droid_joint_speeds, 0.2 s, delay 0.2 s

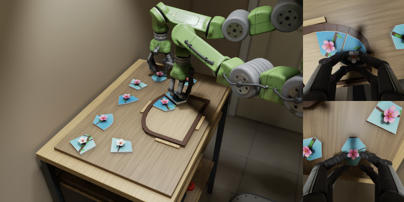R joints 0 40 14 43 140 118 129, 656 -199 897, 1 -1 -100, 98 20 0, 32, tips 18 -24 147, 18 24 147, -18 24 147, -18 -24 147. L joints -30 3 57 39 137 123 -115, 497 -48 896, 0 0 -100, -22 -98 1, 14, tips 18 16 146, 18 -14 145, -18 -5 142, -18 6 142. Torso joints 766. Base. Camera 180 830 1566, 36 -71 -60, -90 -44 -2

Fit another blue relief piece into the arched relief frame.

[0.00, 0.01, -0.02, -0.01, 0.01, -0.03, 0.02, 0.75, 0.000, 0.000, 0.000, 0.000, 0.000, 0.000, 0.000, 0.000, 0.000, 0.000, 0.000, 0.000, 0.01, -0.04, 0.02, 0.02, 0.02, 0.00, -0.05, 1.00, 0.000, 0.000, 0.000, 0.000, 0.000, 0.000, 0.000, 0.000, 0.000, 0.000, 0.000, 0.000, 0.000, 0.000, 0.000, 0.00]
